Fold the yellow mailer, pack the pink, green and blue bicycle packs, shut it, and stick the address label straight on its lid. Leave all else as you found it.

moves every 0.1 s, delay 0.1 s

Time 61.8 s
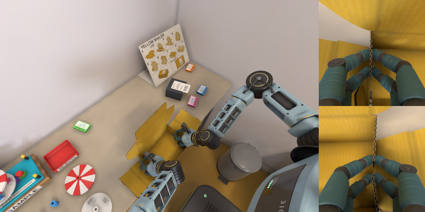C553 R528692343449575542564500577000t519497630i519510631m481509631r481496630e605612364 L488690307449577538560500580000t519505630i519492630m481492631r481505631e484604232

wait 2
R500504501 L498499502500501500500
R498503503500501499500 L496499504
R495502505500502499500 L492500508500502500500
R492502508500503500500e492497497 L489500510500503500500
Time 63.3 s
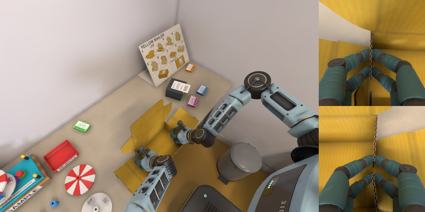C553 R524692347451575544567500574000t519497630i519510630m481509631r481496630e602611363 L482690313451577540564500577000t519505630i519492630m481492631r481505631e485604233

Lt500501500i500499500m500499500r500501500
Lt500503500i500497500m500497500r500503500
Lt500505500i500495500m500495500r500505500
Lt500516500i500484500m500485499r500517499
R500505502 Lt500515500i500486500
Lt500510500i500492500m500492499r500511500
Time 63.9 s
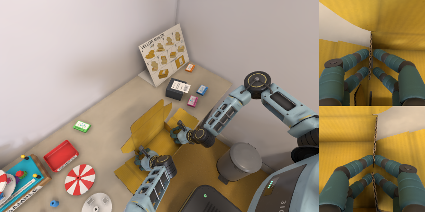C553 R524692347451575544567500574000t519497630i519510630m481509631r481496630e602611363 L482690313451577540564500577011t519513631i519485631m481485631r481512631e485604233

Lm500498500
hold
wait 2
L501498500
L505490497
